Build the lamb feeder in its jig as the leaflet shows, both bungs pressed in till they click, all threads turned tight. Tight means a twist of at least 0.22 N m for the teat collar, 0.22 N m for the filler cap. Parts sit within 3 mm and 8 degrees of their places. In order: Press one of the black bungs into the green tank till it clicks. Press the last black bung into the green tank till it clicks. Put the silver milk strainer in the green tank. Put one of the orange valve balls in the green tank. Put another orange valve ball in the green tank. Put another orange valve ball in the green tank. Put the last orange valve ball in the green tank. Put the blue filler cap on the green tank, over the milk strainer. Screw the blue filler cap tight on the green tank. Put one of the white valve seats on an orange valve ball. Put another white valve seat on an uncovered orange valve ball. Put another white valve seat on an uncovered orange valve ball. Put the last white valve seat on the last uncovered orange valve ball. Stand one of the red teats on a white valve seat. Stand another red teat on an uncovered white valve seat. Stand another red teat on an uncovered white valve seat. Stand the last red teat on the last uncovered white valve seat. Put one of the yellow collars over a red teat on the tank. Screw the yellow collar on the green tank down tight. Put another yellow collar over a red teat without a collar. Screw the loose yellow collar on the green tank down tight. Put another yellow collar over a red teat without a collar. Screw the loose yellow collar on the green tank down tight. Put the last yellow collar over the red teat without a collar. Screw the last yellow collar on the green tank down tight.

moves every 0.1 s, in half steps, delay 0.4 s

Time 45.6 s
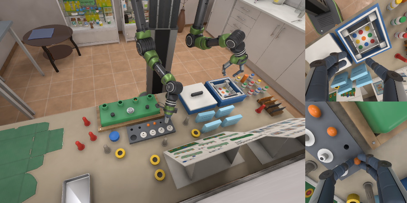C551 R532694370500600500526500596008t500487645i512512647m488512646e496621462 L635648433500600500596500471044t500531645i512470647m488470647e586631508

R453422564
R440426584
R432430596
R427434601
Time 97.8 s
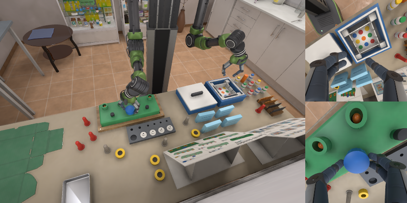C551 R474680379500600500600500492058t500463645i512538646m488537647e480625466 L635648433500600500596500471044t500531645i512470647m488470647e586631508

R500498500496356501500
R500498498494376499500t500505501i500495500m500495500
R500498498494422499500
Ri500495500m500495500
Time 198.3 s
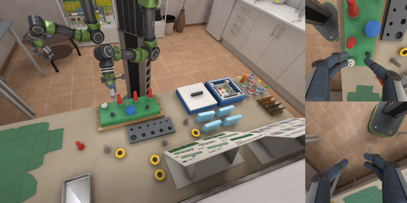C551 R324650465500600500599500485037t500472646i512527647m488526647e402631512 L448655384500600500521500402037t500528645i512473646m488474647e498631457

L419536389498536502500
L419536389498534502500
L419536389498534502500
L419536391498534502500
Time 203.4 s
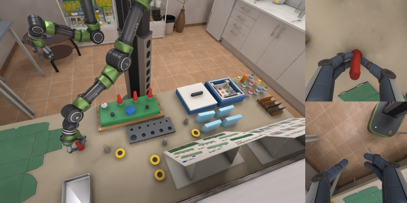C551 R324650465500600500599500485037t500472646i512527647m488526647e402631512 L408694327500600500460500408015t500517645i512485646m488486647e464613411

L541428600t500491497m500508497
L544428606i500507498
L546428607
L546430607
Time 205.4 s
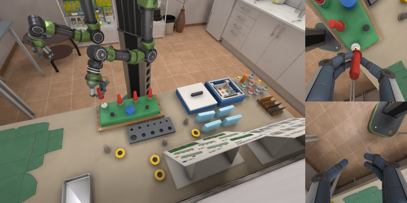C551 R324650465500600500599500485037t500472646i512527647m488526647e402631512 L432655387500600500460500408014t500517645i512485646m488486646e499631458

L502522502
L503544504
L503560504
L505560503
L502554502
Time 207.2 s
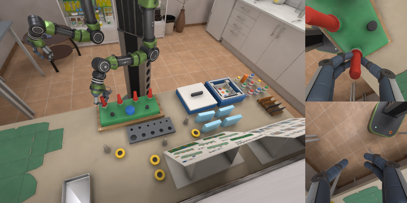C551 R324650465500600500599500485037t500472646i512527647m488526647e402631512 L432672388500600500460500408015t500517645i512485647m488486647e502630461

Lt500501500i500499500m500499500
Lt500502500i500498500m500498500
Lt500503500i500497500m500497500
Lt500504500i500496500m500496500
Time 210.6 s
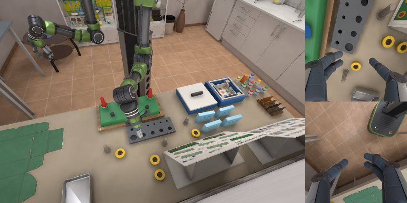C551 R324650465500600500599500485037t500472646i512527647m488526647e402631512 L490668331500600501558501418062t500540646i512460647m488461647e493627429

L564534437498470498500
L549536454500476498500
L530534474
L514528489500492500500
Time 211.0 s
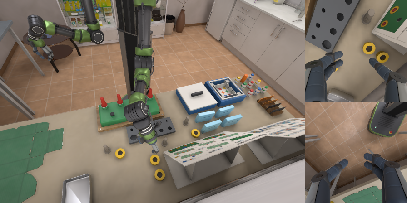C551 R325650465500600500599500485037t500472646i512527647m488526647e402631512 L506673316500600500574500433062t500540646i512460647m488461647e495621414

hold
L500506502
hold
hold
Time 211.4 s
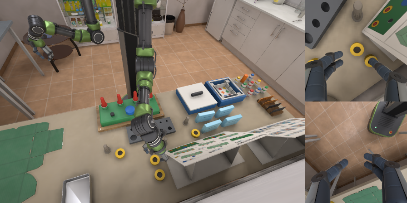C551 R325650465500600500599500485037t500472646i512527647m488526647e402631512 L512679310500600501581500441062t500540646i512460647m488461647e497617406

hold
hold
L498498502
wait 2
L500520502
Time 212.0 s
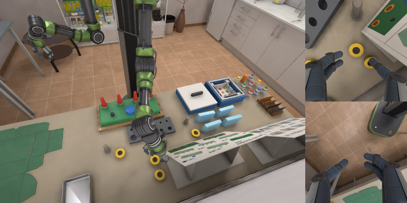C551 R325650465500600500599500485037t500472646i512527647m488526647e402631512 L512680309500600500581500442062t500540646i512460647m488461647e497617406

L502542502
L505560503
L505564503498500500500
L503558504
L501552504
L500540502
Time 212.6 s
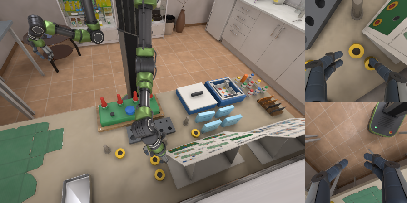C551 R325650465500600500599500485037t500472646i512527647m488526647e402631512 L512686309500600500581500442062t500540646i512460647m488461647e497616405

L500530502t500496500i500504500m500504500
L500516502t500495500i500505500m500505500
L500508502t500495500i500505500
Lt500495500i500505500m500506500
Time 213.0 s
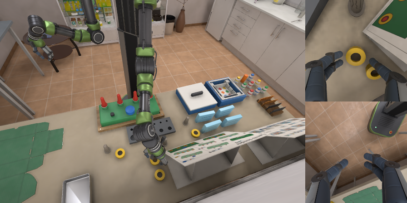C551 R325650465500600500599500485037t500472646i512527647m488526647e402631512 L513695310500600500581500442062t500540646i512460647m488461647e497615403

Lt500495500i500505500m500506500
Lt500495500i500505500m500506500
Lt500494500i500505500m500506500
Lt500499500i500501500m500502500
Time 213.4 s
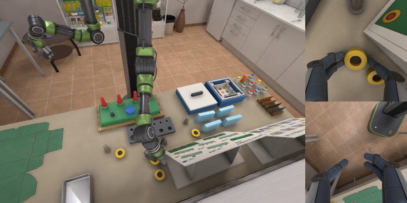C551 R325650465500600500599500485037t500472646i512527647m488526647e402631512 L513698309500600500581500442052t500535646i512465647m488466647e497614402

Lt500493498i500504499m500506498
Lt500487496i500509498m500510497
Lt500483495i500512497m500513496
hold
Li500513497m500514497
L499488504
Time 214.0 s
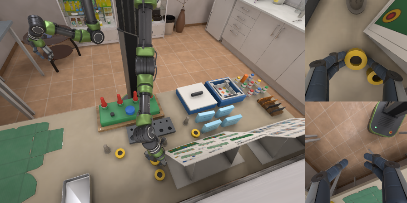C551 R325650465500600500599500485037t500472646i512527647m488526647e402631512 L513698309500600500581500442045t500531646i512469647m488470647e497614402

L497472507500502500500
L489456518500504500500
L476446537500506500500
L462440560500510500500
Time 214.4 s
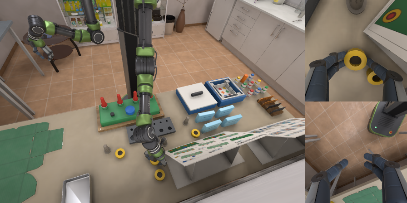C551 R325650465500600500599500485037t500472646i512527647m488526647e402631512 L513697309500600500581500442043t500530645i512469646m488470647e497614402

L448438581500512500500
L440436594500512500500
L436438603500514500500
L434438606500514500500
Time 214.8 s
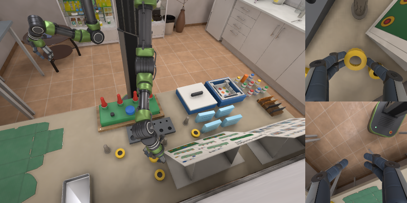C551 R325650465500600500599500485037t500472646i512527647m488526647e402631512 L509690314500600499579500439043t500530645i512469646m488470647e496619410

L432440608502514500500
L432440606502514500500
L432440606502514502500
L434440606502516502500
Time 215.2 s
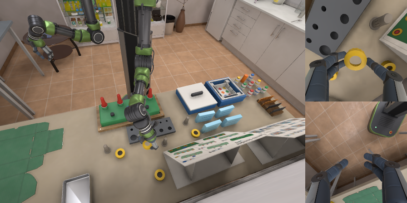C551 R325650465500600500599500485037t500472646i512527647m488526647e402631512 L499680329500600499575499433043t500530645i512469646m488470647e494627428

L434440606502514502500
L434440606502514500500
L432440606502514500500
L432440606502514500500
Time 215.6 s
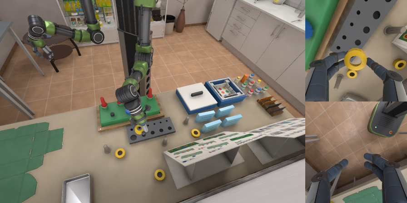C551 R324650465500600500599500485037t500472646i512527647m488526647e402631512 L488670347500600499569499428043t500530645i512469646m488470647e494630443

L432442606502516502500
L432442606502514502500
L432444608502514502500
L434450606500514502500
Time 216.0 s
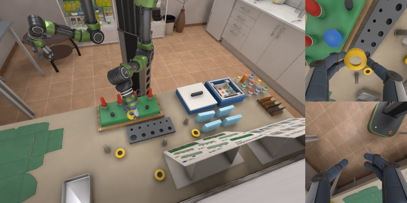C551 R324650465500600500599500485037t500472646i512527647m488526647e402631512 L477660364501600499563499422043t500530645i512469646m488470647e496631454

L439460599500514500500
L447478587502512500500
L456500569502510502500
L470516548502506502500
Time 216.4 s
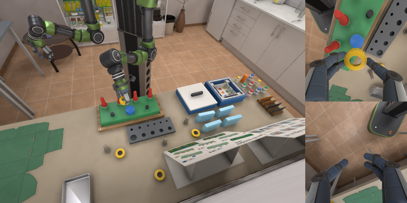C551 R324650465500600500599500485037t500472646i512527647m488526647e402631512 L465651381500600499556499417043t500530645i512469646m488470647e500630461

L483526528
L494526513
L499520504
hold
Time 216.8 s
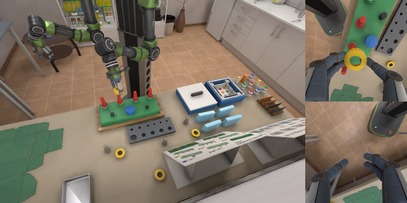C551 R324650465500600500599500485037t500472646i512527647m488526647e402631512 L457649393500600499551499414043t500530645i512469646m488470647e504630463

hold
L502502502
hold
hold
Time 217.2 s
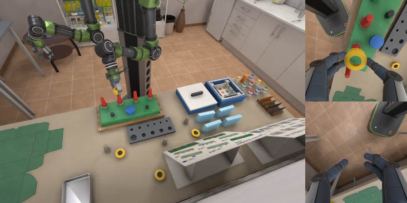C551 R324650465500600500599500485037t500472646i512527647m488526647e402631512 L456653395500600500551500414043t500530645i512469646m488470647e506630464

hold
hold
hold
hold
L502500502
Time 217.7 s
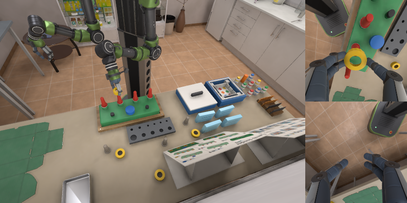C551 R324650465500600500599500485037t500472646i512527647m488526647e402631512 L457653395500600500551500414043t500530645i512469646m488470647e506630465

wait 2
L502524502
L500548502
L500570502
L498578502
L500576500
L500570502
L502558502
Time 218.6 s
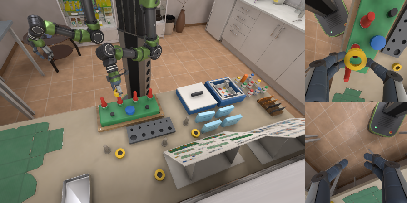C551 R324650465500600500599500485037t500472646i512527647m488526647e402631512 L457659395500600500551500414043t500530645i512469646m488470647e508629466

L500548502
L500536502
L500526502
L502516502
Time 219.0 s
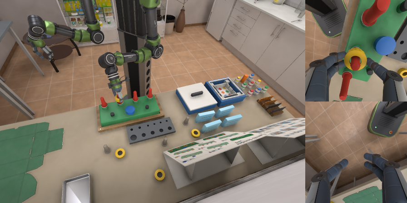C551 R324650465500600500599500485037t500472646i512527647m488526647e402631512 L456671394500600500551500414043t500530645i512469646m488470647e510629468

L502506502
hold
hold
hold
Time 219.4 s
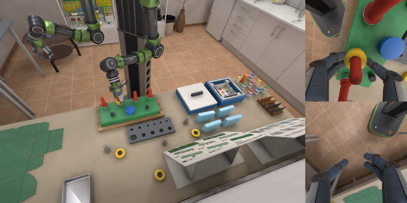C551 R324650465500600500599500485037t500472646i512527647m488526647e402631512 L456677394500600500551500414043t500530645i512469646m488471647e510629468

L500498502500536500500t500486497m500513497
L500500502500572500500
L500500502498600500500t500487497i500512497m500512497
L500500502498610500500i500511497
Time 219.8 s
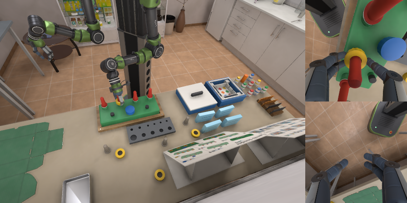C551 R324650465500600500599500485037t500472646i512527647m488526647e402631512 L456677394500600500551500414043t500530645i512469646m488471647e510629469

L500498502498612500500t500487497
L502498500498608500500t500490498i500508498m500508498
L502498500496580503500t500496500i500503500m500503500
L502498500496546503500t500501500i500499500m500499500
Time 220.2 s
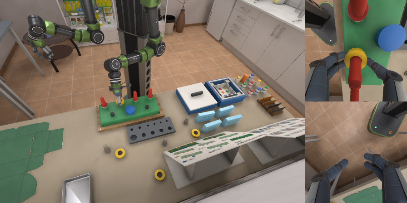C551 R324650465500600500599500485037t500472646i512527647m488526647e402631512 L456677395500600501507501400043t500531645i512470646m488471646e514627474

Lt500502500i500498500m500498500
L502500500500500500500t500503500i500497500m500497500
L502500502500462500500t500503500i500497500m500497500
L502500502502424500500i500498500
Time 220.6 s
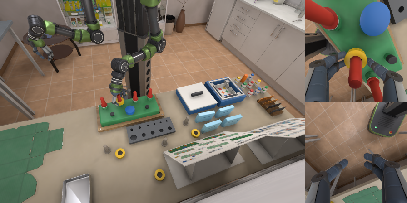C551 R324650465500600500599500485037t500472646i512527647m488526647e402631512 L456677395500600500458500409046t500532646i512468646m488470647e514626480

L502500502500390500500i500499500m500498500
L502498500498374500500t500501500
L502498500498366498500
L500498500498364498500
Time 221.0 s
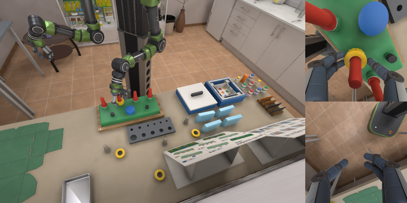C551 R324650465500600500599500485037t500472646i512527647m488526647e402631512 L456677395500600500472500404052t500535645i512465646m488467647e515626479

L500498500500362498500
L500498500500366498500t500497500i500502500m500503500
L502498502500400498500t500495500i500505500m500505500
L502498502t500495500m500505500
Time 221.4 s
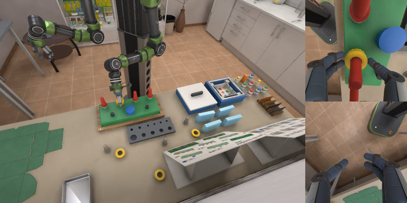C551 R324650465500600500599500485037t500472646i512527647m488526647e402631512 L457677395499600500543500410053t500536645i512465646m488466647e512628470

Lt500499500i500505500m500504500
L503498504502498500500t500495499i500503500m500503499
L502498502502534500500t500488497i500507498m500508498
L502500502502576500500t500482495i500512497m500513497
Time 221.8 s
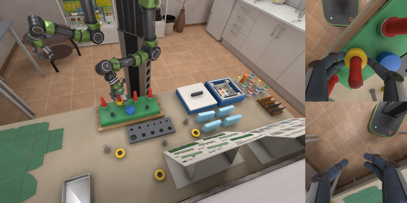C551 R324650465500600500599500485037t500472646i512527647m488526647e402631512 L456677394500600499587499451047t500533646i512468646m488469647e504630463

L500500502500610500500i500513497
L500498502500626500500t500483495i500514497m500514497
L500498502498632500500
L500498502498634502500i500513497m500513497
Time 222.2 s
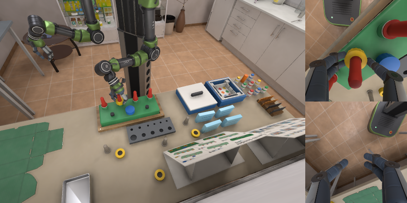C551 R324650465500600500599500485037t500472646i512527647m488526647e402631512 L457677395500600500579500439044t500531645i512469646m488470646e505630464

L500498502498632502500t500484496
L500498502498628502500t500485497i500511498m500511498
L500498502496600503500t500493499i500505499m500505499
L500498500496564503500t500501500i500499500m500499500
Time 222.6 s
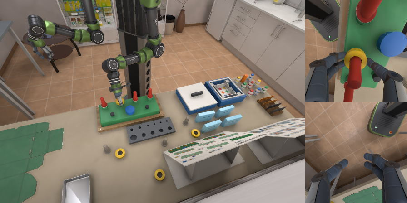C551 R324650465500600500599500485037t500472646i512527647m488526647e402631512 L456677395501600501519501402043t500530645i512470646m488471646e513628473

Lt500502500i500498500m500498500
Lt500503500i500497500m500497500
L502498502500474500500t500503500
L502500502500434500500t500502500i500498500m500498500
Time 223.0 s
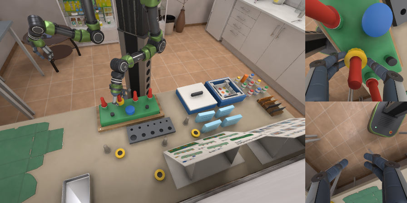C551 R324650465500600500599500485037t500472646i512527647m488526647e402631512 L456677395500600501460501408045t500531645i512469646m488470646e514626480

L502500502500398500500i500499500m500498500
L502498500498378500500t500501500
L502498500498368500500
L502498500498364498500
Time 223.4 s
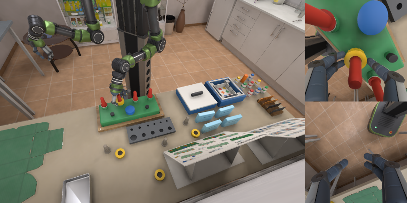C551 R324650465500600500599500485037t500472646i512527647m488526647e402631512 L456677395500600501468501405051t500534645i512466646m488467646e515626479

L502498500498362498500
L500498500500362498500
L500498500500388498500t500495500i500505500m500505500
L502498502
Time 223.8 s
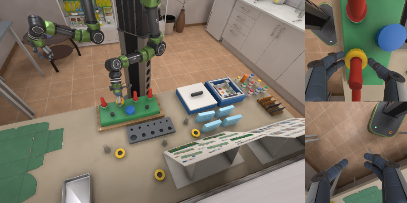C551 R324650465500600500599500485037t500472646i512527647m488526647e402631512 L457677395499600500538501407053t500535645i512466646m488466646e512628471

Lm500505500
L503498504i500502500m500501500
L503498504502520500500t500491498i500507499m500506499
L500500502502562500500t500484496i500512497m500511497
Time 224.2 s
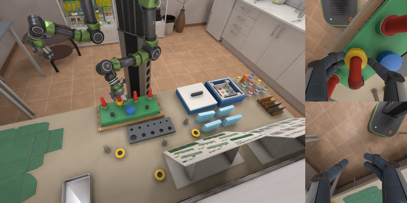C551 R324650465500600500599500485037t500472646i512527647m488526647e402631512 L456677394500600499586500449048t500533645i512468646m488468647e504630463

L500500502500600500500t500483495i500513497m500513497
L500498502500624500500t500482495i500515497m500514497
L501498504498632500500
L501498504498634500500m500513497
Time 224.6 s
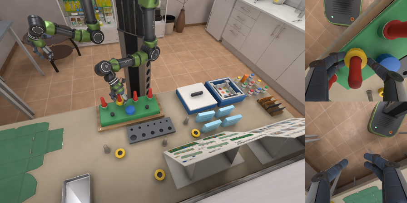C551 R324650465500600500599500485037t500472646i512527647m488526647e402631512 L456677394500600500582500443045t500531645i512469646m488470646e505630463

L501498504498634502500
L502498502498632502500
L502498500496612503500
L500498498494572503500
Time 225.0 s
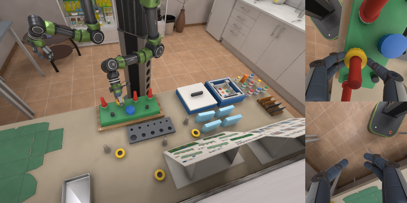C551 R324650465500600500599500485037t500472646i512527647m488526647e402631512 L456677395500600501525501403044t500531645i512469646m488471646e513628472

hold
hold
L502498500
hold
